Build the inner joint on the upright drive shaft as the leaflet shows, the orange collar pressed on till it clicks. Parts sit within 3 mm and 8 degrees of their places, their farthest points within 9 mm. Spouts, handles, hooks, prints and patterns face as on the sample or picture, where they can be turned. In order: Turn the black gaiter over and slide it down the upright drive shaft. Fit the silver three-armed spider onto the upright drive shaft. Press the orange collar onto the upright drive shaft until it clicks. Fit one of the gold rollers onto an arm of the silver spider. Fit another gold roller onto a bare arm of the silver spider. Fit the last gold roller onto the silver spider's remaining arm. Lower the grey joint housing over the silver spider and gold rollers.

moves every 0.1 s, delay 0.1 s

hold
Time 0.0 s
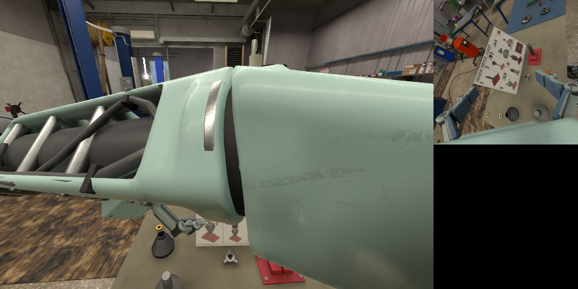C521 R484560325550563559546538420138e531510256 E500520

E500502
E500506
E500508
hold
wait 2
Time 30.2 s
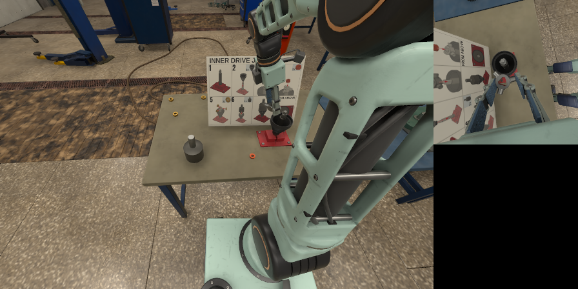C553 R556593367536593504510500400049e530500282 E500553

hold
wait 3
R500500500
hold
hold
hold
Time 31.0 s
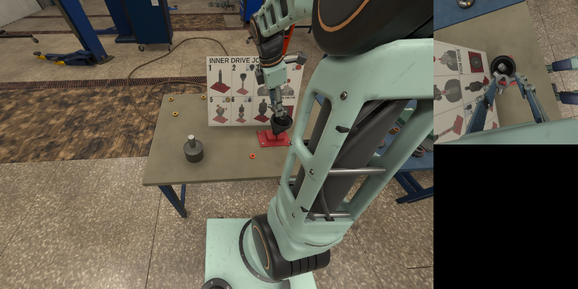C553 R557593367537593503506500400049e530501283 E500553

R503500500
R507500501
R513501501
R518501501
R519503501
R517505501
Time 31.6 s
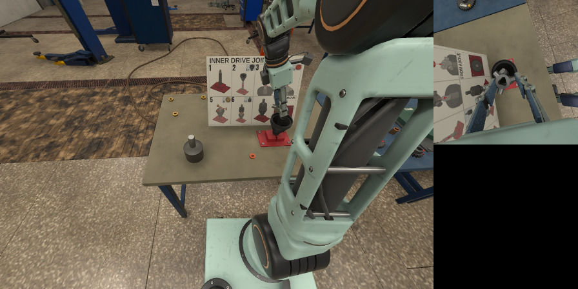C553 R564594367537593503506500400049e532501284 E500553

R512508501
R507509500
R503511500
R500511499
R499511499
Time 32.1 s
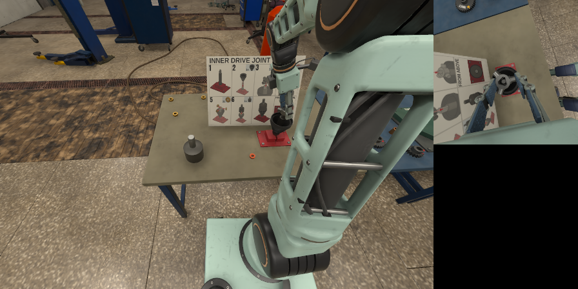C553 R569599368537593502506500400049e532502286 E500553

R499511500
R500511500
R500510501
R500509501
hold
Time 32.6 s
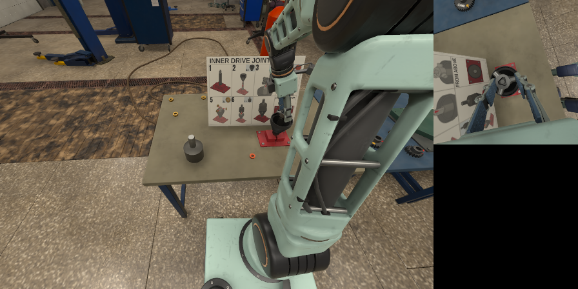C553 R569601368538593503506501400049e532502287 E500553

hold
hold
R500509500
R500512500e496502506
R500515500499500500500
R500517500
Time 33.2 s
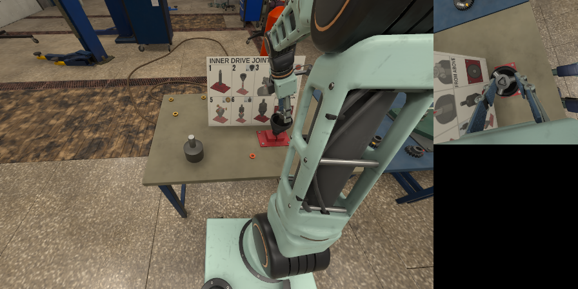C553 R569603368538593503506501400049e531502288 E500553

R500517500
R500518500
R500518500
hold
R500512500
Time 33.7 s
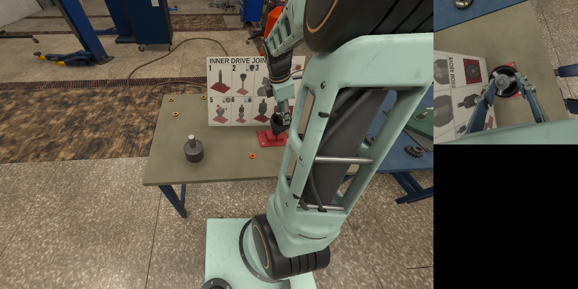C553 R569606368539592504506501400050e531502289 E500553

hold
R500511500
R500507500
R500503500499500501514
R500501500
R500500500
